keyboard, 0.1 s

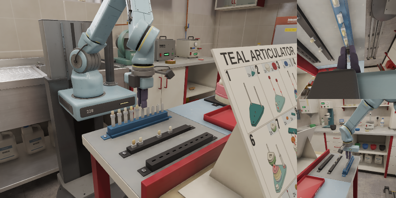R -16 206 575, 0 100 1, -61 -1 79, 7. Base. Camera 283, 0 32 95, 100 -1 0

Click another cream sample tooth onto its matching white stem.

> f2 x7
